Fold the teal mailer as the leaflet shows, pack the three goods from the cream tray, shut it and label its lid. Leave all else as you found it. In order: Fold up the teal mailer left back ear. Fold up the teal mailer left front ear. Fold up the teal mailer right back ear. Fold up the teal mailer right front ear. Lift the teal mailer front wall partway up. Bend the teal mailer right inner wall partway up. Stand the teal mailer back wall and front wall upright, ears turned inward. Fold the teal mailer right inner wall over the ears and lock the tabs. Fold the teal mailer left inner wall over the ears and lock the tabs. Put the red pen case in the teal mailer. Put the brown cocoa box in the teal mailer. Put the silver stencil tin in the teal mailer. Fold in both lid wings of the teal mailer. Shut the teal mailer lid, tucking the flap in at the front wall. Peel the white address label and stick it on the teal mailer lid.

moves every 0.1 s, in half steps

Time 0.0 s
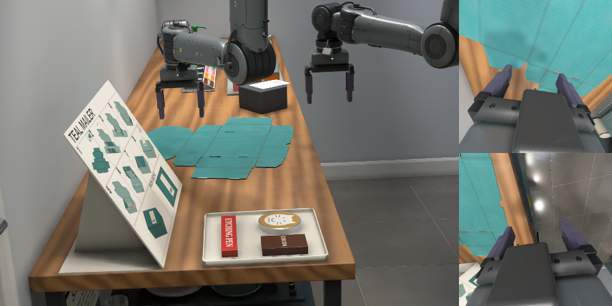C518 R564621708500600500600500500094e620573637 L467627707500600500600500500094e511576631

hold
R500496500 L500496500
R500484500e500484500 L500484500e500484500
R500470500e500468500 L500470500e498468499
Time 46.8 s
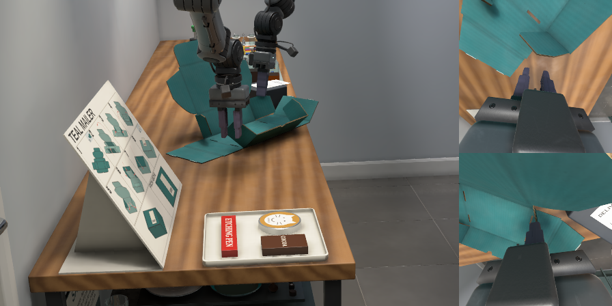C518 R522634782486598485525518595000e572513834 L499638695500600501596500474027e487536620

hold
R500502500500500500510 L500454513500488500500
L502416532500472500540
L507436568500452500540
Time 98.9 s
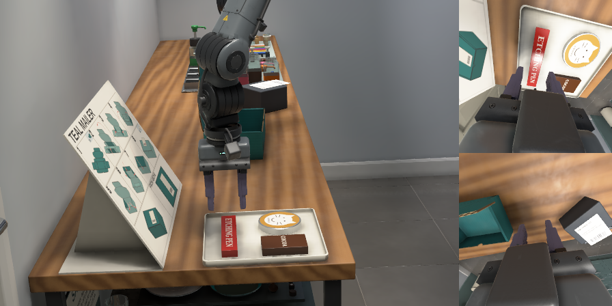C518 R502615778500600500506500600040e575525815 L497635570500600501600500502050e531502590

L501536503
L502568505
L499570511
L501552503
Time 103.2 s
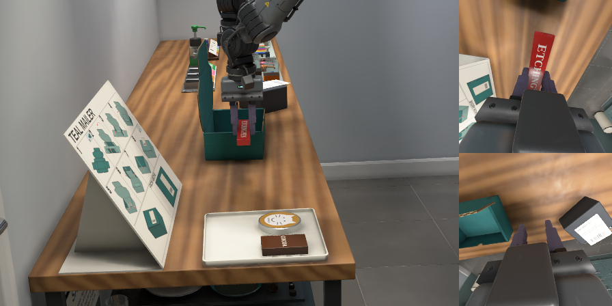C518 R502615778500600500506500600040e575525815 L508624658500600501600500496029e559508614

L513500620
L514500618500502500500
L512500617
L511504619500502500500
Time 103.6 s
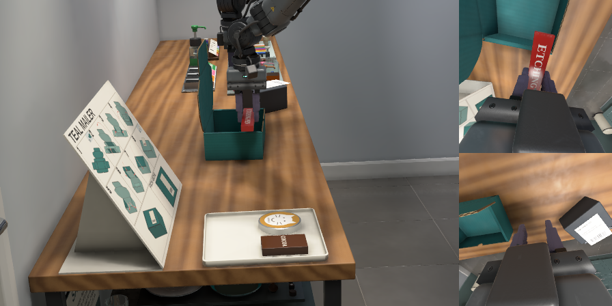C518 R502615778500600500506500600040e575525815 L510624681500600500600500494029e554521623

L509506620
L505508618500502500500e467560591
L503510613e473550596
L502510601e474538590
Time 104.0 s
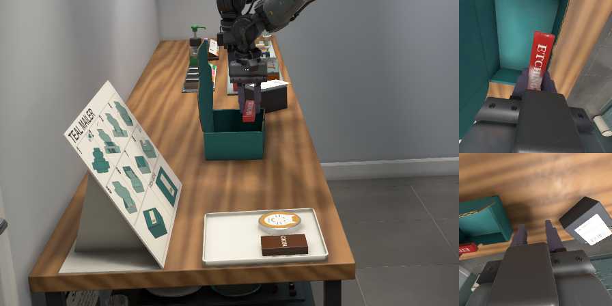C518 R502615778500600500506500600040e575525815 L512626710500600501600500492029e547534642

L500506564e483522558
L501502530e493508528
L501502507
hold
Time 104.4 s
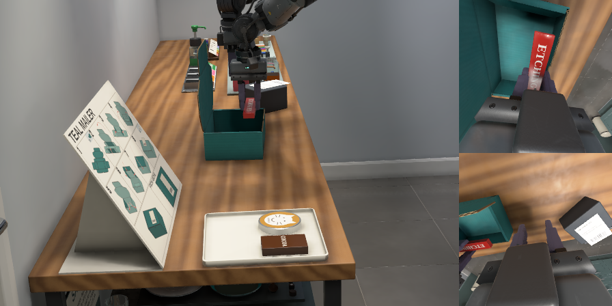C518 R502615778500600500506500600040e575525815 L512627719500600500600500492029e545537650

hold
hold
hold
hold
L494540499
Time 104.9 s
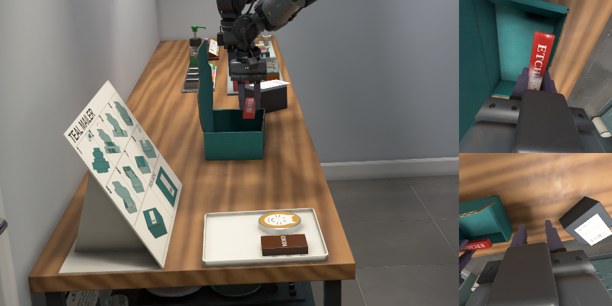C518 R502615778500600500506500600040e575525815 L512628719500600501600500492029e545537650

L491580500
L494588499
L497578501
L500560500
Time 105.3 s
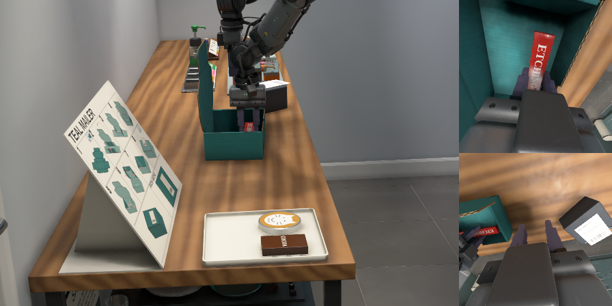C518 R502615778500600500506500600040e575525815 L511645719500600500600500492029e544538656

L500540500
L500524500
L501514498500500500512
hold
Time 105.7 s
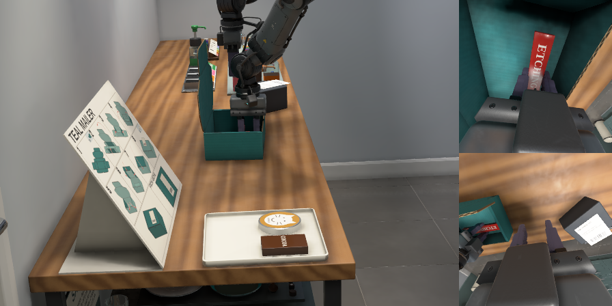C518 R502615778500600500506500600040e575525815 L511651719500600500600500492029e542539659

hold
L499500502
hold
hold
hold
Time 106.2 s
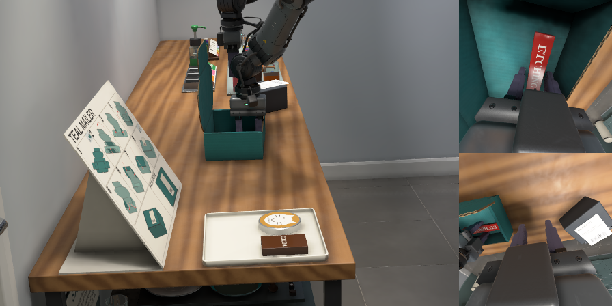C518 R502615778500600500506500600040e575525815 L511651719500600500600500492041e542539659

L500448500
L500398496e525484459
L505388476
L505404453
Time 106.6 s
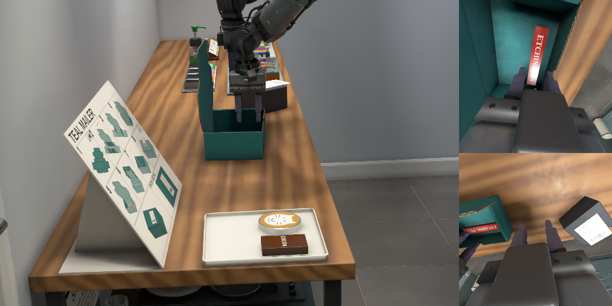C518 R502615778500600500506500600040e575525815 L511634717500600501600500492041e546537651

L506438419
L510474392498496499500
L512494379500482500500
L510500378503470504529
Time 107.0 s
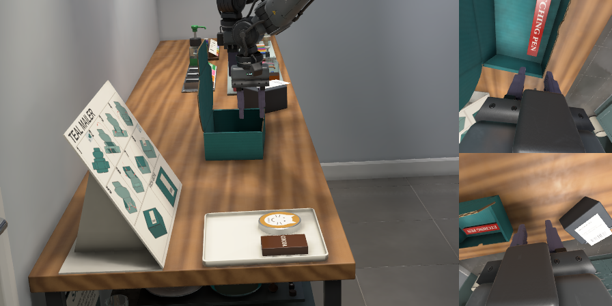C518 R502615778500600500506500600040e575525815 L513626693500600501600500501041e552527632

L510500378505462504500
L509500380505458504500
L509500380505458504500
L508500382505460504500
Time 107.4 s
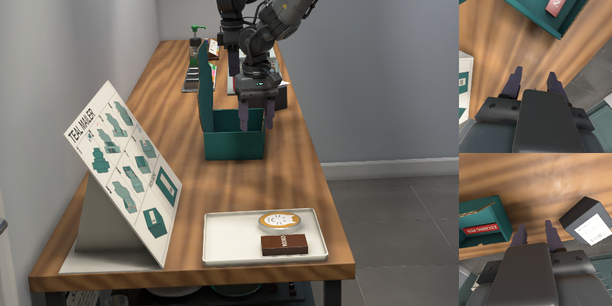C518 R502615778500600500506500600040e575525815 L515626670496600503596503528054e563510620

L508500393505464504500
L508502406503468504500e491456449
L508502410503468504500e437460401
L507500403503466504500e391458372
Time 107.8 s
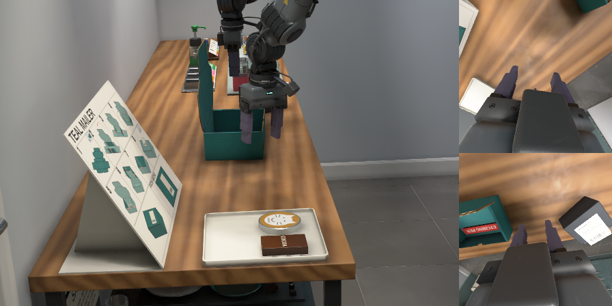C518 R502615778500600500506500600040e575525815 L517626645492600504584505555070e559499606

L507500394503464504500e377456382
L509502389505460503500e382456409
L510502383505458503500e395460433
L510500378503458504500e412464453
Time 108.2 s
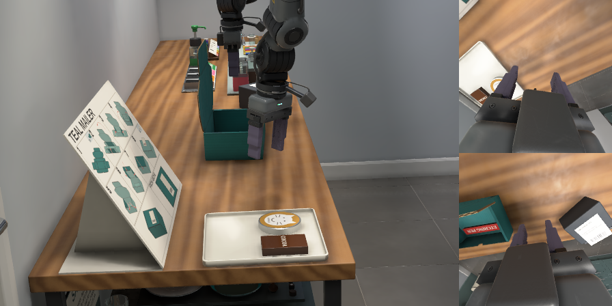C518 R502615778499600500506500600040e575525815 L519627620488599505564504577070e534489585

L509500380503458504500e421474466
L511500381505458504500e432480476
L509500380505458504500e445488485
L509500380505458504500e455498492
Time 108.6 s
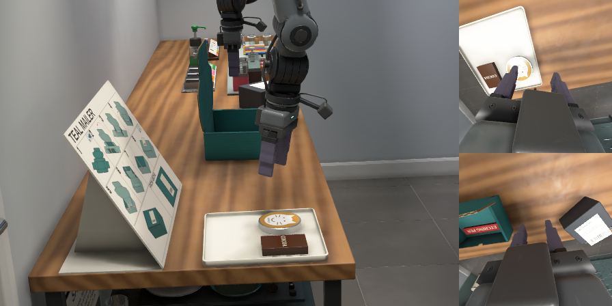C518 R502615778500600500506500600040e575525815 L521626594483599503536503593070e519485580

L508502382505458504500e466506497
L508506382503458504500e481516502
L510514383503460504500e505522509
L509532395503468504500
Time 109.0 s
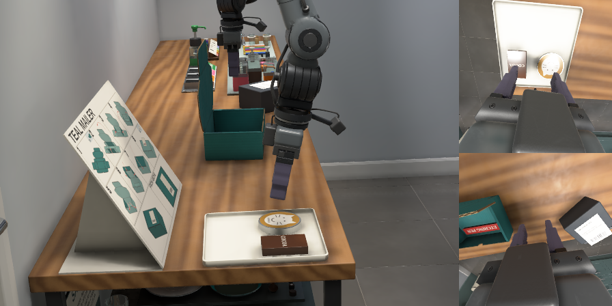C518 R502615778500600500506500600040e575525815 L522628571480598501510501599070e515488580

L511546414502476501500
L506536447502484501500
L501518476
L502506492498498499500
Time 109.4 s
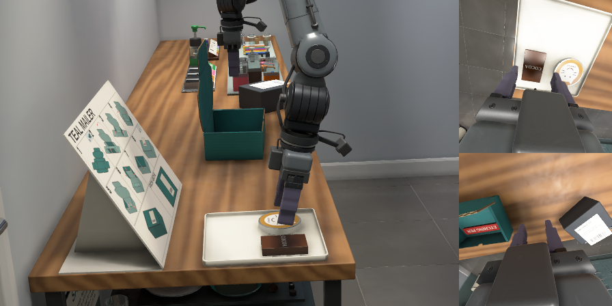C518 R502615778500600500506500600040e575525815 L523635558479598500498499600070e521497585

hold
hold
hold
L501532498500502500500
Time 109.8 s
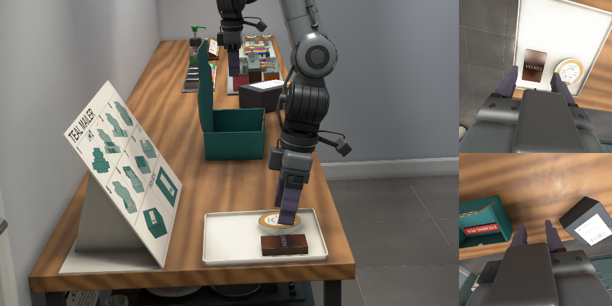C518 R502615778500600500506500600040e575525815 L524635558479598500497500600070e521497585

L500564500
L499568506
L499552502
L499534497
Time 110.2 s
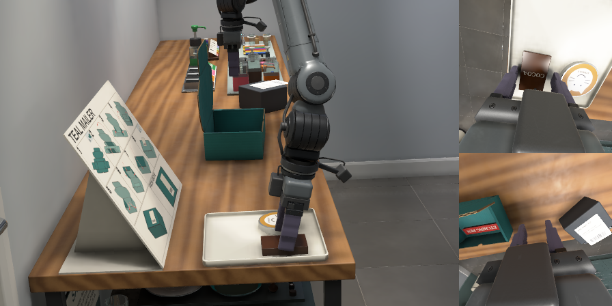C518 R502615778500600500506500600040e575525815 L523649558479598500498499600070e524513595

L500520500498500499497
L502510501
hold
hold
